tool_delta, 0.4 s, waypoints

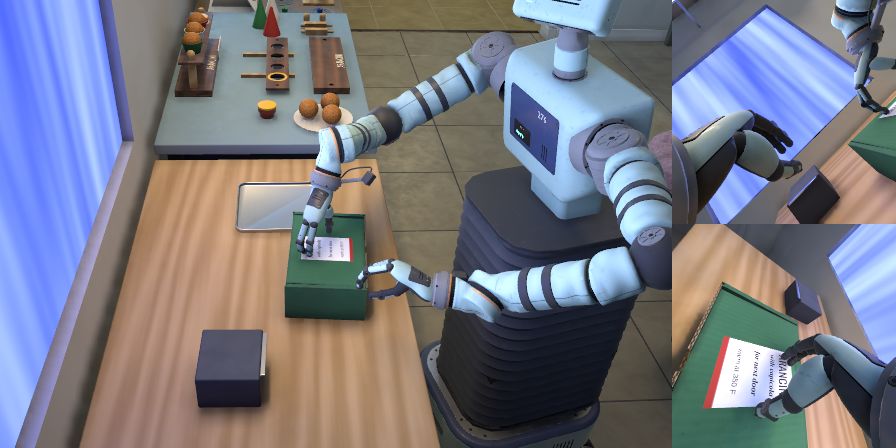R -5 888 1131, 5 99 9, -54 10 -84, 66, tips 13 0 104, 18 79 105, 4 78 105. L 87 820 912, -77 62 14, 61 79 -11, 21, tips 12 -23 105, 18 -55 105, 3 -56 105. Base. Camera 989, 2 60 80, 100 -4 0

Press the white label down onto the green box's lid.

R500500502502500500501i500500500m500503502 L501499500500500500502t500502500i500497500m500497500 B500500500
